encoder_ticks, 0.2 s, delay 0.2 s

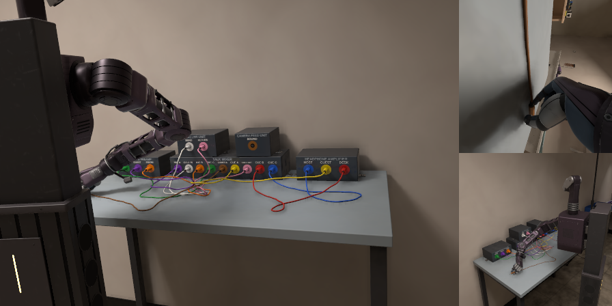R joints 62 20 -101 86 -52 30 38, 410 137 9, 39 67 -63, -87 50 0, 13, tips 12 22 104, 12 57 105, 5 36 63, -8 34 55, -18 33 50. Torso joints 648. Base. Camera -843 -541 363, 98 11 -19, 10 -99 -8
2758,2280,904,3025,1462,2387,2475,13,12,22,104,12,57,105,5,36,63,-8,34,55,-18,33,50,648,0,0,2048

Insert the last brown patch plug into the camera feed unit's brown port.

2758,2279,903,3022,1461,2387,2476,3,12,28,104,13,49,106,5,37,62,-8,34,55,-18,33,50,648,0,0,2048
